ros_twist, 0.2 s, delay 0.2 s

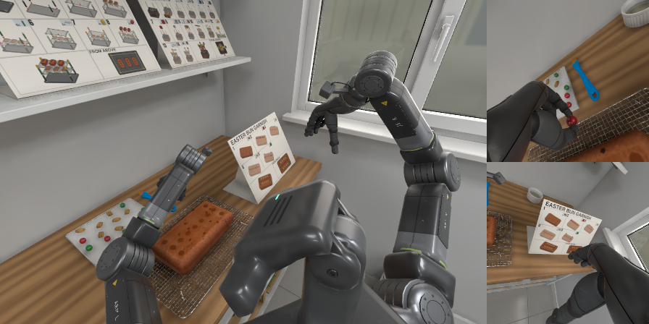R 422 -278 389, 0 0 -100, 100 0 0, 96, tips 15 -12 123, 21 106 124, 4 106 125, -13 107 122, -28 104 102. L 643 125 138, 1 0 -100, -78 -63 -1, 6, tips 16 -32 123, 16 -61 124, 6 -45 62, -10 -42 56, -22 -42 51. Base. Camera -51 145 679, 79 -32 -52, -37 -93 0

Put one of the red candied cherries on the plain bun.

right_twist: {linear: {x: 0.000, y: -0.002, z: -0.001}, angular: {x: 0.00, y: 0.00, z: 0.00}}
right_gripper: {position: 0.096}
right_thumb: {thumb_x: 0.000, thumb_y: 0.000, thumb_z: 0.000}
right_index: {index_x: 0.000, index_y: 0.000, index_z: 0.000}
right_middle: {middle_x: 0.000, middle_y: 0.000, middle_z: 0.000}
right_ring: {ring_x: 0.000, ring_y: 0.000, ring_z: 0.000}
right_little: {little_x: 0.000, little_y: 0.000, little_z: 0.000}
left_twist: {linear: {x: -0.100, y: -0.196, z: -0.019}, angular: {x: 0.00, y: 0.01, z: -0.09}}
left_gripper: {position: 0.000}
left_thumb: {thumb_x: 0.000, thumb_y: 0.000, thumb_z: 0.000}
left_index: {index_x: 0.000, index_y: 0.000, index_z: 0.000}
left_middle: {middle_x: 0.000, middle_y: 0.000, middle_z: 0.000}
left_ring: {ring_x: 0.000, ring_y: 0.000, ring_z: 0.000}
left_little: {little_x: 0.000, little_y: 0.000, little_z: 0.000}
cmd_vel: {linear: {x: 0.000, y: 0.000}, angular: {z: 0.00}}
